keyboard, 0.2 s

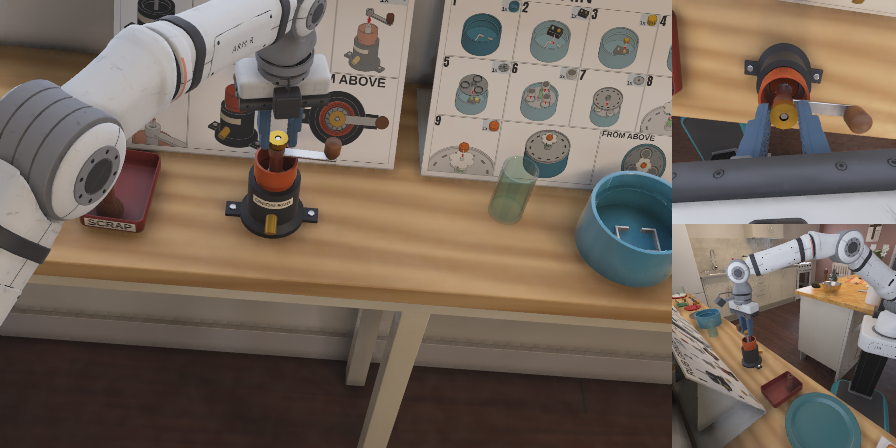R 19 898 865, 0 100 0, 98 0 19, 25. Camera 1055, 8 78 63, 99 -11 0

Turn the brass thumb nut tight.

> w1 e24 x25
